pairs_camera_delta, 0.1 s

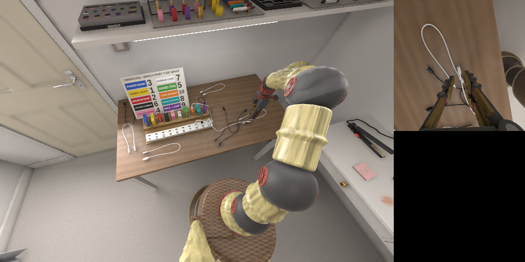R 386 -114 915, 0 51 86, 3 86 -51, 27. Base. Camera 826, 0 -51 -86

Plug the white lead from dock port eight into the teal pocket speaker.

position x=+18 y=+11 z=+14 rotation rx=-0.1 ry=-2.6 rz=-4.3 | base forward=+0 left=+0 turn_left=+0.0
